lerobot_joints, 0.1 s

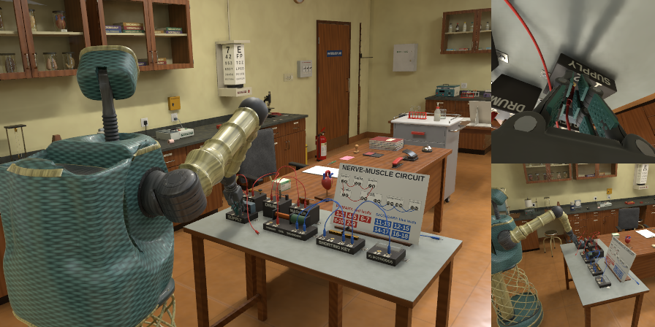R joints 114 4 33 87 -91 -34 88, 895 12 65, 45 -2 -89, 5 100 0, 11. Torso joints 679. Base. Camera -937 -928 817, 87 43 -24, 43 -90 -4
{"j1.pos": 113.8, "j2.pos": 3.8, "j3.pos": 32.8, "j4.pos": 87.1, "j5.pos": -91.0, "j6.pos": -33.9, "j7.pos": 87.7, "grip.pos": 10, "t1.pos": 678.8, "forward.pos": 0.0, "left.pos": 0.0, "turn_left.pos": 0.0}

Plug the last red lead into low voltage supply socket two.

{"j1.pos": 111.2, "j2.pos": 6.2, "j3.pos": 37.0, "j4.pos": 83.0, "j5.pos": -78.9, "j6.pos": -39.2, "j7.pos": 73.1, "grip.pos": 0, "t1.pos": 678.7, "forward.pos": -0.3, "left.pos": 0.0, "turn_left.pos": 0.0}
